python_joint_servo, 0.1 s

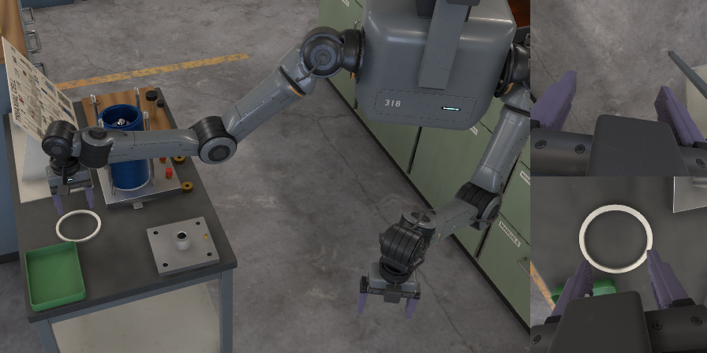R joints 18 41 56 61 18 -106 71, 263 -818 79, 0 0 -100, -46 89 0, 64. L joints 24 -12 -38 89 13 -115 28, 460 -55 67, 0 0 -100, 0 -100 0, 94. Torso joints 321. Base. Camera 1310 -266 1191, -74 -6 -67, -11 99 4
right.servo_j([0.323, 0.719, 0.983, 1.060, 0.307, -1.843, 1.232])
right.gripper.move(0.064)
left.servo_j([0.412, -0.213, -0.662, 1.546, 0.222, -2.008, 0.484])
left.gripper.move(0.094)
torso.move(0.321)
base.move(0.000, 0.000, 0.000)

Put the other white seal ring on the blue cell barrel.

right.servo_j([0.328, 0.712, 0.988, 1.030, 0.307, -1.807, 1.229])
left.servo_j([0.412, -0.213, -0.662, 1.548, 0.222, -2.009, 0.484])
